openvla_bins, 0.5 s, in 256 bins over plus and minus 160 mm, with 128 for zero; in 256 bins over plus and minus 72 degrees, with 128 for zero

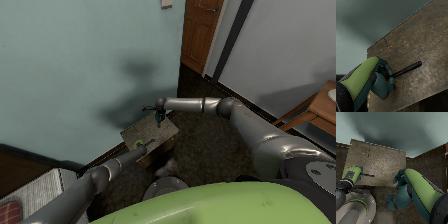R -66 93 785, 2 91 41, -19 -40 90, 21, tips 17 22 107, 17 72 108, 6 43 74, -9 40 66, -21 39 60. L -210 297 960, 8 57 82, 62 61 -49, 0, tips 16 -36 106, 19 -55 108, 6 -45 63, -10 -43 56, -22 -41 51. Camera 949, 0 -59 -81

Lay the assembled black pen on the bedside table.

128 128 128 128 128 128 55 128 128 128 128 128 128 128 128 128 128 128 128 128 128 128 128 130 131 128 128 128 1 128 128 128 128 128 128 128 128 128 128 128 128 128 128 128
